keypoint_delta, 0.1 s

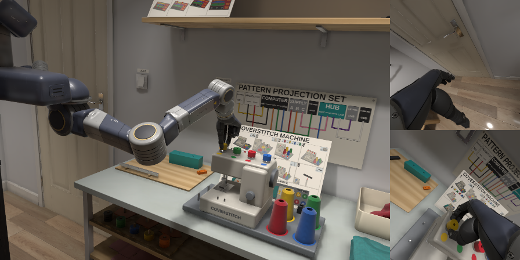R 126 324 1052, 0 100 0, 44 0 90, 21, tips 14 30 124, 24 65 125, 6 66 125, -10 43 56, -22 41 51. L -685 328 1449, 0 100 0, 17 0 -99, 96, tips 15 12 123, 21 -106 124, 4 -106 125, -13 -107 122, -28 -104 102. Base. Camera 579, 2 25 97, 100 -6 0

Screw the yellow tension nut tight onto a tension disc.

R500502500499500519502500480t503516496i499491497m500493497r500500500l500500500 L500500500 B500500500
